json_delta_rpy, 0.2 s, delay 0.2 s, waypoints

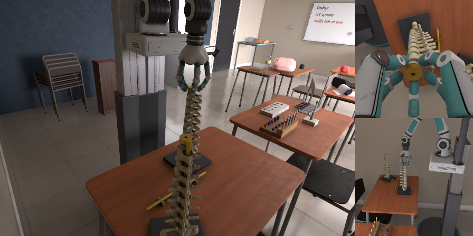R 420 -51 339, 0 0 -100, 51 -86 0, 36, tips 0 -26 146, 25 -8 147, 15 21 146, -16 21 147, -26 -8 146. Base. Camera 985 -530 574, -72 54 -44, 58 81 5

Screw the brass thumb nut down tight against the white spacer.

{"arm": {"position": {"x": -0.4, "y": 0.7, "z": 0.4}, "rotation": {"roll": 0.0, "pitch": 0.1, "yaw": 26.0}, "thumb": {"thumb_x": 0.0, "thumb_y": -0.1, "thumb_z": 0.0}, "index": {"index_x": -0.2, "index_y": 0.7, "index_z": 0.0}, "middle": {"middle_x": -0.3, "middle_y": 0.2, "middle_z": -0.1}, "ring": {"ring_x": 0.1, "ring_y": -0.1, "ring_z": 0.0}, "little": {"little_x": -0.2, "little_y": 0.0, "little_z": 0.1}}, "base": {"forward": -0.4, "left": -0.4, "turn_left": 0.0}}
